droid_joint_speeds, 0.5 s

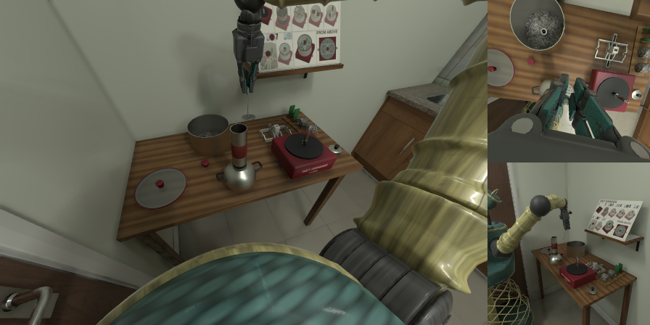R joints 158 48 40 111 -58 -80 59, 644 -301 381, 15 -4 -99, -27 -96 0, 13. Torso joints 533. Camera 122 -36 602, 62 -30 -72, -44 -90 0

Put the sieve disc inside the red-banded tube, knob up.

[-0.06, 0.06, 0.36, 0.14, 0.14, -0.24, 0.25, 0.94, 0.001]
